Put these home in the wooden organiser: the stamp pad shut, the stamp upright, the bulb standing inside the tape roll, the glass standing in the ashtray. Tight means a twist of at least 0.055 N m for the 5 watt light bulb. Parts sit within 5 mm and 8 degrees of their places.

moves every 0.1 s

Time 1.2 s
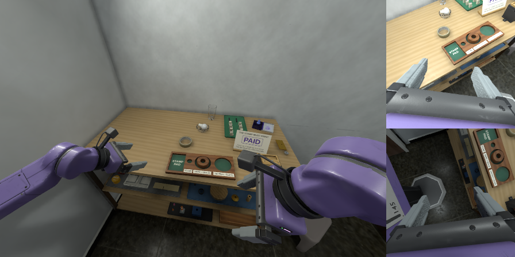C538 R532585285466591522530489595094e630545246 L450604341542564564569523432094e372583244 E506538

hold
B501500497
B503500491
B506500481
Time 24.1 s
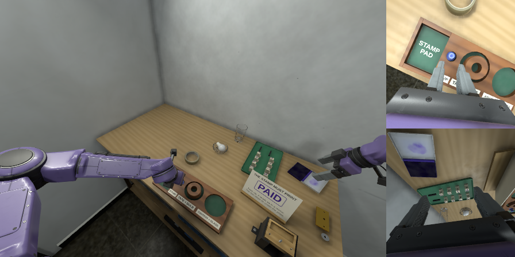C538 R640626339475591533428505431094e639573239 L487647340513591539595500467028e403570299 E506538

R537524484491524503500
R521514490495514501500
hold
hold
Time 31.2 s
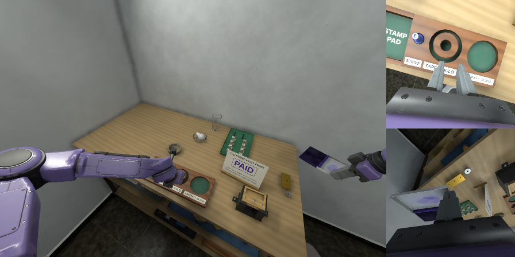C538 R643620330479593531418501443001e640576227 L487647340513591539595500467028e405570301 E506538

B500500571
R498499500 B500500576
B500500579
B500500582
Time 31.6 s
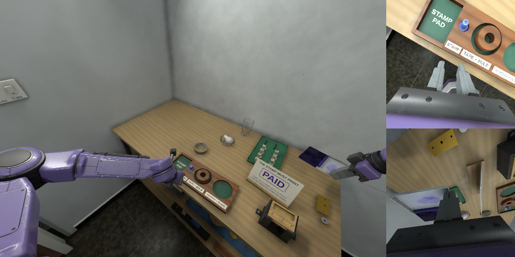C538 R642620330479593531418501443001e640576226 L486647340513591539595500467028e405570301 E506538

B500500584
B500500584
B500500583
R500499500 B500500580
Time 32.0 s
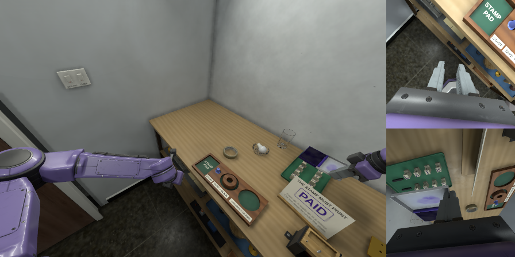C538 R642620330479593531418501443001e640576226 L487647340513591539595500467028e405570301 E506538

R500499500501499500500 B500500577
B500500572
B500500567
B500500560
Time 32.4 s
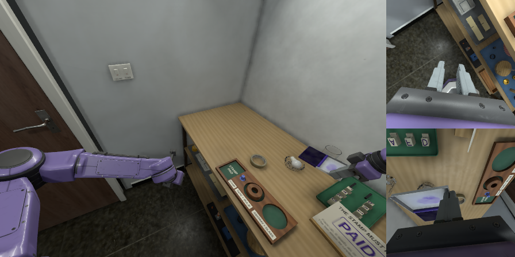C538 R642620330479593531419501442001e640576227 L487647340513591539595500467028e404570300 E506538

R501499499 B500500552
B500500543
L501499500 B500500534
R501500498500501500500 B500500525
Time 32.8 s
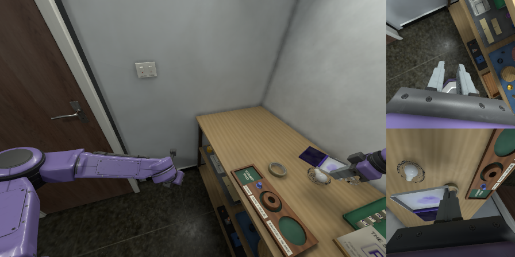C538 R643620330479593531419501442001e640576229 L487647340513591539595500467028e403570299 E506538

B500500516
R501500498 L501500500
hold
hold
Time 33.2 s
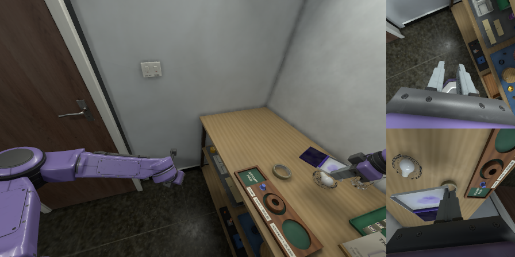C538 R643620329479593531418501443001e640576230 L487647341513591539595500467028e403570298 E506538

hold
hold
hold
E491502
E468507
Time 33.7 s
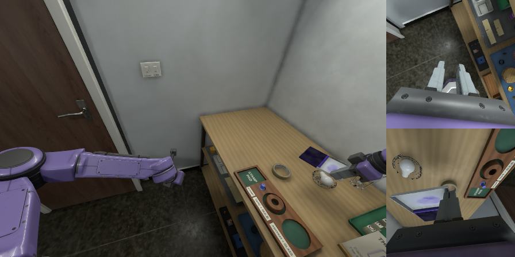C538 R642620330479593531418501442001e640576230 L486647340513591539595500468028e403570298 E506538

E435514
E401521
E374527
E360530
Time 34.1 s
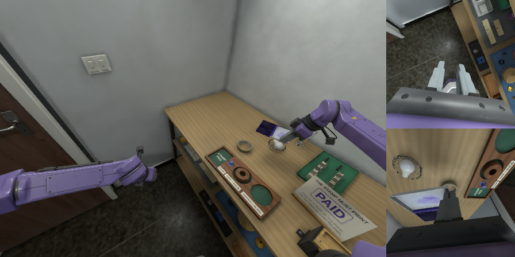C543 R600618371470593522443501418001e631574277 L450645328499591541600500502028e385568260 E486542

E361530
E377527
E405521
E442513
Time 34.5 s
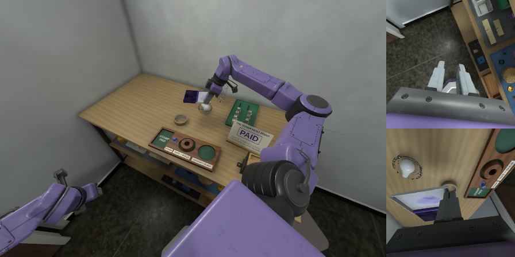C549 R513616401463593503493501400001e589572336 L407643287478591534585500553028e387566195 E455549

hold
hold
hold
hold
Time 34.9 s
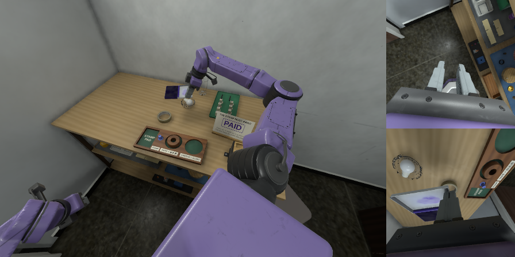C551 R496616401462593500503501400001e578572344 L402642277475591532579500561028e391565184 E449550

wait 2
R495500498500494499500
R489501496500487498500
R481502493501478496500
R476503491502471495500
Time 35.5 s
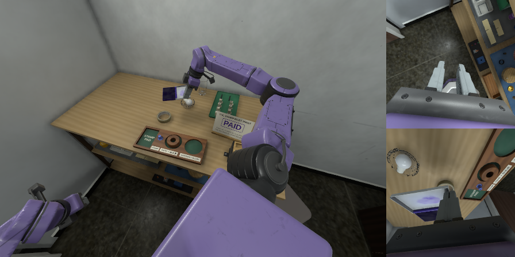C551 R493616400465594495516501401001e574569346 L402642277475591532579500561028e391565184 E449550

R472504490502466495500
R471505490503464495500
R470505490503463495500
R470505491504463495500
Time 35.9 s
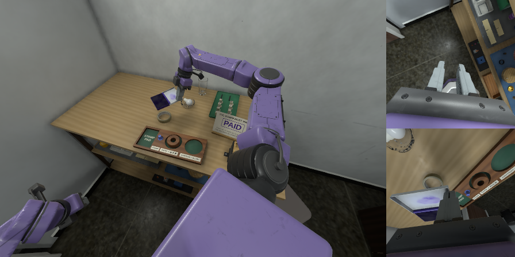C551 R484618397475596485554501416001e562564351 L402642277475591532579500561028e391565184 E449550

R470505491505462496500
R470505492505463496500
R470506492505463497500
R470507492506463497500
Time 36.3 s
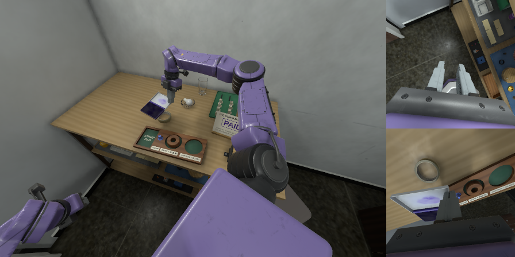C551 R474620394488598482585501448001e547560353 L402642277475591532579500561028e391565184 E449550

R470507493506462498500
R470507493507462499500
R469507493507463500500
R469507493507463500500
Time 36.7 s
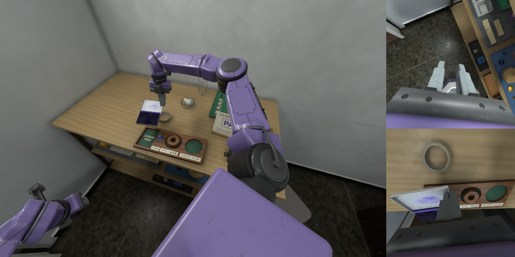C551 R463622391498599486600501490001e534558353 L402642277475591532579500561028e391565184 E449550

R468507494506463501500
R468507494506463501500
R468507494506463502500
R468507493506463503500
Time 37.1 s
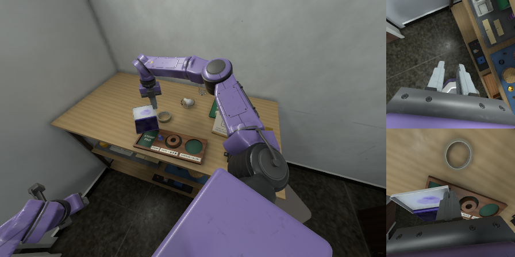C551 R452625389502600493594501534001e524558351 L402642277475591532579500561028e391565184 E449550

R467507493506462504500
R467507493505463504500
R466506493505463505500
R466507493504463505500
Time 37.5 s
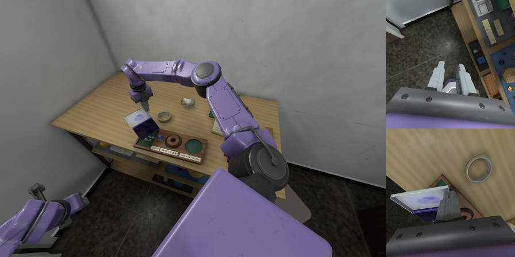C551 R441627387499600500570501571001e516560349 L402642277475591532579500561028e391565184 E449550

R467510493504463505500
R469512493503465505500
R476518495502473505500
R483521496501482504500
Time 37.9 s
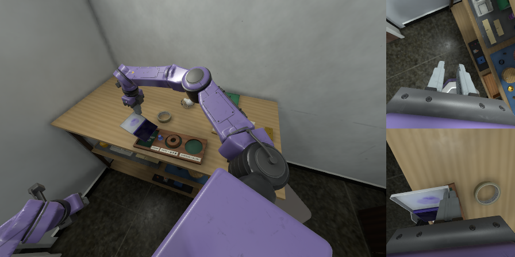C551 R430632385493600502535501594001e509563347 L402642277475591532579500561028e391565184 E449550

R491517498500491502500
R497509499500496501500
hold
hold
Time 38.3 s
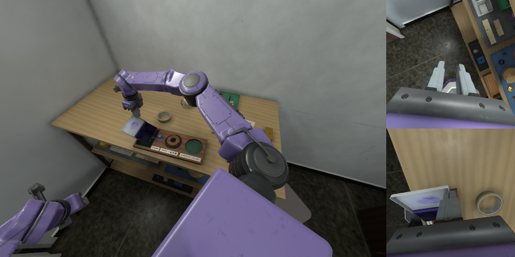C551 R428636384491600502527501596001e507566347 L402642277475591532579500561028e391565183 E449550

hold
hold
R500506500499500499500
R501512500
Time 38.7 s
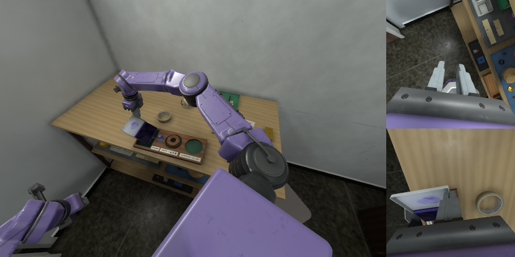C551 R428637384491600501527501596001e507566347 L402642277475591532579500561028e391565184 E449550

R501518500500499502500
R502518500502500506500
R504516500504500515500
R505511499506500523500
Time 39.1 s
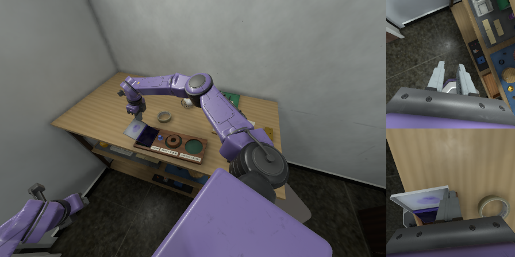C551 R429643384482598504527501596001e512569349 L402643277475591532579500561028e391565184 E449550

R507506498508500531500
R508502497510500535500
R510501496511500538500
R512501495511500538500
